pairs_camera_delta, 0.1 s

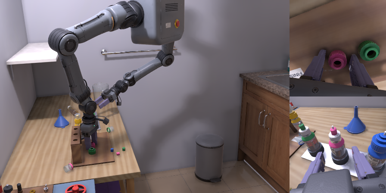R -296 52 1859, -68 57 -46, -66 -21 72, 60. L -271 245 1504, 4 95 31, -31 31 -90, 51. Base. Camera 717, -3 -95 -31

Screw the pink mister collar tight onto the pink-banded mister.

R: position x=+0 y=+0 z=+0 | L: position x=+0 y=+0 z=+0 grip=-37 | base forward=+0 left=+0 turn_left=+0.0
